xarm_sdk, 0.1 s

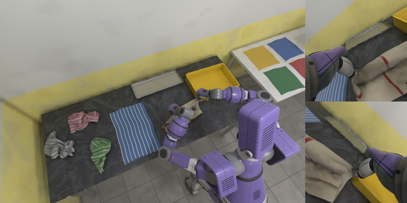R 586 -82 130, 0 0 -100, 98 21 0, 0, tips 13 38 125, 22 52 126, 3 52 127, -12 47 121. L 534 171 163, 0 -1 -100, -98 -21 0, 0, tips 14 -38 125, 17 -50 125, 5 -49 125, -12 -47 122. Base. Camera 98 532 1308, 45 -19 -87, -38 -92 0
right.set_servo_cartesian([586.3, -81.7, 130.4, 179.9, 0.0, 102.0])
right.set_gripper_position(0)
right.move_thumb(13.2, 38.4, 125.2)
right.move_index(22.3, 52.3, 126.3)
right.move_middle(2.9, 51.9, 126.7)
right.move_ring(-12.5, 47.2, 121.2)
left.set_servo_cartesian([533.9, 171.4, 163.1, 180.0, -0.4, -77.8])
left.set_gripper_position(0)
left.move_thumb(13.8, -37.6, 124.8)
left.move_index(17.4, -50.3, 125.4)
left.move_middle(4.5, -49.0, 124.6)
left.move_ring(-12.4, -47.2, 121.9)
base.move(0.0, 0.0, 0.0)

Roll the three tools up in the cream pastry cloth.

right.set_servo_cartesian([582.3, -83.5, 131.4, 179.9, -0.1, 102.0])
right.move_thumb(20.4, 79.9, 103.1)
right.move_index(18.0, 26.9, 113.4)
right.move_middle(5.1, 37.5, 119.0)
right.move_ring(-12.5, 47.6, 121.6)
left.set_servo_cartesian([529.9, 171.6, 163.0, 180.0, -0.3, -77.8])
left.move_thumb(17.8, -61.6, 114.9)
left.move_index(19.2, -36.2, 119.4)
left.move_middle(4.0, -45.4, 122.2)
left.move_ring(-12.4, -47.7, 121.8)
base.move(0.0, 0.1, 0.0)
